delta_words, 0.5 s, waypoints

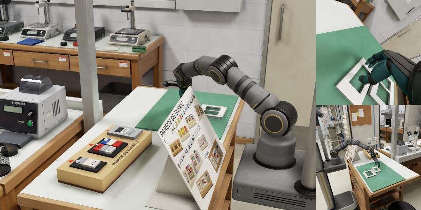R 119 737 1829, 0 100 0, 26 0 97, 35, tips 13 15 104, 18 63 105, 4 63 105. Base. Camera 793, 0 38 93, 100 0 0

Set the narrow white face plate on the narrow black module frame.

R right 31 down 10 away 37 cw 6 open 1t500499500i500500500m500500500 B500500500
